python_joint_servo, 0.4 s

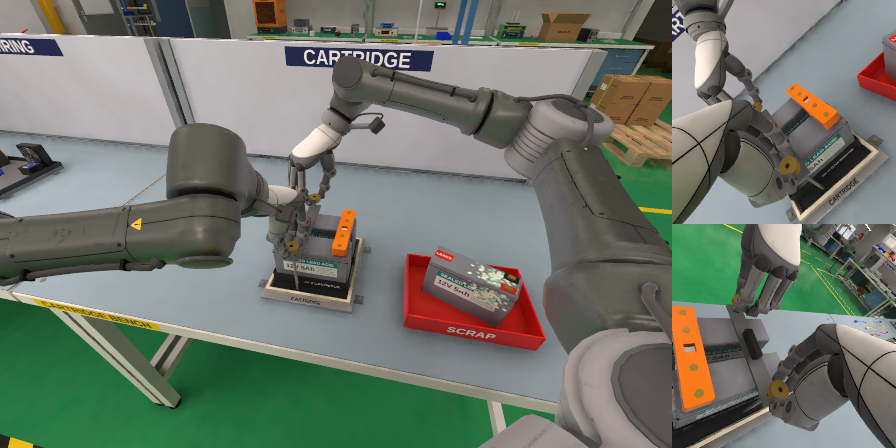R joints 78 64 -60 96 123 -74 -48, 633 -200 139, 0 0 -100, -9 100 0, 16, tips 16 34 134, 26 67 136, 7 65 135, -11 61 132. L joints 83 33 -66 128 58 -80 67, 502 -106 135, 0 0 -100, -71 70 0, 16, tips 16 -34 133, 26 -67 135, 6 -65 135, -11 -62 132. Torso joints 575. Base. Head -24 39. Camera 134 -35 484, 71 -31 -63, -40 -92 0
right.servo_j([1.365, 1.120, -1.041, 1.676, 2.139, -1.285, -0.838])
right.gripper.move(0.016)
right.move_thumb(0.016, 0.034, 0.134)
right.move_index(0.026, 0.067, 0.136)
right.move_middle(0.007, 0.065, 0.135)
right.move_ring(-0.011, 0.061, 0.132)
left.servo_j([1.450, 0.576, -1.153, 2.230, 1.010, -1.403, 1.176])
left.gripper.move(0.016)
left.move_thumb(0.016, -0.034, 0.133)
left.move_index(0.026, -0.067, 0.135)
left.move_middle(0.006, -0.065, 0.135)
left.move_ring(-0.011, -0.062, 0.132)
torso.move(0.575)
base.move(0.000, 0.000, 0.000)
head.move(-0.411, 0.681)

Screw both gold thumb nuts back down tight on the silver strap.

right.servo_j([1.365, 1.117, -1.042, 1.685, 2.134, -1.280, -0.829])
right.gripper.move(0.001)
right.move_thumb(0.015, 0.056, 0.126)
right.move_index(0.022, 0.050, 0.129)
right.move_middle(0.007, 0.060, 0.133)
left.servo_j([1.450, 0.577, -1.152, 2.231, 1.011, -1.403, 1.175])
left.gripper.move(0.001)
left.move_thumb(0.012, -0.055, 0.126)
left.move_index(0.023, -0.053, 0.130)
left.move_middle(0.007, -0.059, 0.133)
left.move_ring(-0.011, -0.063, 0.132)
head.move(-0.409, 0.681)
